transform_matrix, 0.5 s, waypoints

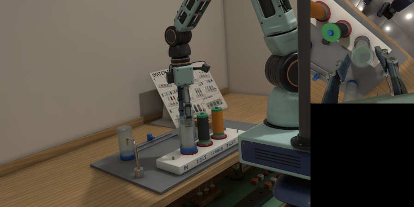R 376 57 1031, 0 0 -100, -81 59 0, 68. Base. Camera -392 891 1353, 72 -66 -22, -69 -72 -11
matrix: -0.593 -0.805 0.003 0.376 -0.805 0.593 -0.002 0.057 0.000 -0.003 -1.000 1.031; gripper: 0.068
base: 0.000 0.000 0.000

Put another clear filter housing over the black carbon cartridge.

matrix: -0.513 -0.858 0.005 0.388 -0.858 0.513 -0.001 0.044 -0.001 -0.005 -1.000 1.078
